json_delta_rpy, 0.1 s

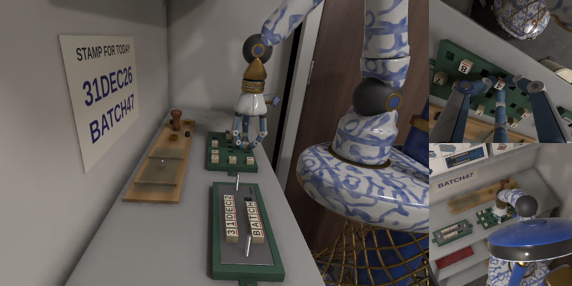R 383 -20 35, 1 0 -100, -1 100 0, 17, tips 0 -16 147, 15 9 147, -14 8 147. Base. Camera 492 611 307, -3 -91 -40, -100 0 5

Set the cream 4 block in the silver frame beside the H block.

{"arm": {"position": {"x": 0.0, "y": 0.0, "z": 5.0}, "grip": 0.01}}
